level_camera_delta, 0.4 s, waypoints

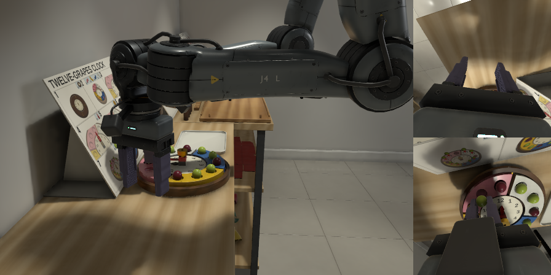R -136 331 815, 1 100 0, 7 0 100, 21. L -107 280 562, 0 100 0, -88 0 47, 59. Base. Camera 403, 0 33 94, 100 0 0

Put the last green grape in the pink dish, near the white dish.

R501504501500500501498 L500500500500500500500 B500500500
